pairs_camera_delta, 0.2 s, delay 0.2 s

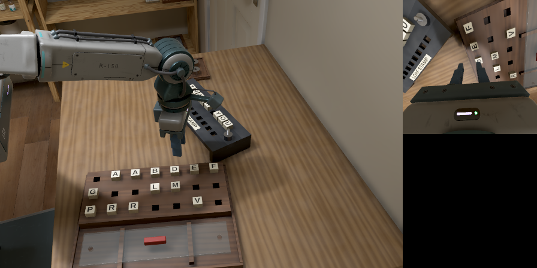R -51 26 861, 2 73 68, -17 67 -72, 30. Camera 697, -2 -73 -68

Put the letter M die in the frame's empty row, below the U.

position x=-5 y=+66 z=-35 rotation rx=-0.3 ry=-10.4 rz=-9.8
